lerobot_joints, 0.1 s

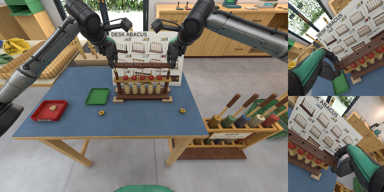R joints 98 41 -79 98 60 -80 57, 600 -120 208, -1 0 -100, 100 1 -1, 23, tips 15 26 124, 23 64 125, 6 64 125, -10 42 56, -22 41 52. L joints 75 34 -47 100 43 -95 45, 597 137 211, -1 0 -100, -100 -1 1, 23, tips 15 -27 124, 24 -66 125, 6 -66 125, -10 -43 56, -22 -42 51. Torso joints 208. Base. Camera 159 0 475, 68 0 -74, 0 -100 0
{"right_j1.pos": 98.3, "right_j2.pos": 41.0, "right_j3.pos": -78.6, "right_j4.pos": 98.4, "right_j5.pos": 60.1, "right_j6.pos": -79.9, "right_j7.pos": 56.7, "right_grip.pos": 24, "right_thumb_x.pos": 14.9, "right_thumb_y.pos": 25.8, "right_thumb_z.pos": 124.4, "right_index_x.pos": 23.4, "right_index_y.pos": 63.9, "right_index_z.pos": 125.3, "right_middle_x.pos": 5.8, "right_middle_y.pos": 63.9, "right_middle_z.pos": 125.1, "right_ring_x.pos": -10.2, "right_ring_y.pos": 41.9, "right_ring_z.pos": 56.2, "right_little_x.pos": -21.7, "right_little_y.pos": 41.2, "right_little_z.pos": 51.5, "left_j1.pos": 74.6, "left_j2.pos": 33.8, "left_j3.pos": -47.3, "left_j4.pos": 99.7, "left_j5.pos": 42.8, "left_j6.pos": -95.3, "left_j7.pos": 44.8, "left_grip.pos": 24, "left_thumb_x.pos": 15.0, "left_thumb_y.pos": -27.5, "left_thumb_z.pos": 124.2, "left_index_x.pos": 23.7, "left_index_y.pos": -65.6, "left_index_z.pos": 125.3, "left_middle_x.pos": 6.1, "left_middle_y.pos": -66.0, "left_middle_z.pos": 124.9, "left_ring_x.pos": -10.0, "left_ring_y.pos": -42.9, "left_ring_z.pos": 55.9, "left_little_x.pos": -22.1, "left_little_y.pos": -42.0, "left_little_z.pos": 50.8, "t1.pos": 208.0, "forward.pos": 0.0, "left.pos": 0.0, "turn_left.pos": 0.0}

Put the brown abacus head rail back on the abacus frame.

{"right_j1.pos": 98.3, "right_j2.pos": 41.1, "right_j3.pos": -78.6, "right_j4.pos": 98.7, "right_j5.pos": 59.9, "right_j6.pos": -80.0, "right_j7.pos": 56.9, "right_grip.pos": 9, "right_thumb_x.pos": 16.1, "right_thumb_y.pos": 40.7, "right_thumb_z.pos": 121.0, "right_index_x.pos": 22.5, "right_index_y.pos": 57.1, "right_index_z.pos": 123.0, "right_middle_x.pos": 5.5, "right_middle_y.pos": 56.6, "right_middle_z.pos": 122.3, "right_ring_x.pos": -10.4, "right_ring_y.pos": 42.1, "right_ring_z.pos": 55.8, "right_little_x.pos": -20.9, "right_little_y.pos": 40.4, "right_little_z.pos": 52.4, "left_j1.pos": 74.4, "left_j2.pos": 33.9, "left_j3.pos": -47.3, "left_j4.pos": 100.0, "left_j5.pos": 42.7, "left_j6.pos": -95.2, "left_j7.pos": 44.9, "left_grip.pos": 9, "left_thumb_x.pos": 16.2, "left_thumb_y.pos": -41.2, "left_thumb_z.pos": 120.6, "left_index_x.pos": 22.7, "left_index_y.pos": -58.1, "left_index_z.pos": 123.4, "left_middle_x.pos": 6.3, "left_middle_y.pos": -60.2, "left_middle_z.pos": 123.0, "left_ring_x.pos": -10.0, "left_ring_y.pos": -43.1, "left_ring_z.pos": 55.8, "left_little_x.pos": -21.8, "left_little_y.pos": -42.0, "left_little_z.pos": 50.8, "t1.pos": 208.0, "forward.pos": 0.1, "left.pos": 0.0, "turn_left.pos": 0.0}
